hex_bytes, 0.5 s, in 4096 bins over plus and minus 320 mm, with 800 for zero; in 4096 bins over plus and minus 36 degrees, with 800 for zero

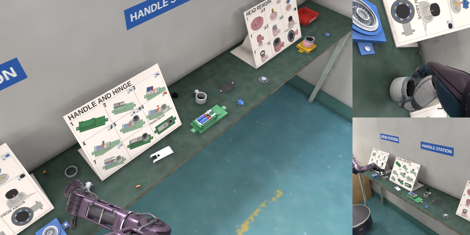R -348 986 439, 20 91 37, -88 0 48, 32, tips 12 8 105, 12 70 106, 6 36 62, -8 34 55, -18 33 50. Base. Camera 1025, 0 78 63, 100 0 0

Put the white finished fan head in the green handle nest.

7B18007607B87C3767CBC80682A7FA8037DC7FB8008007E98008007EF8078077F7800800800
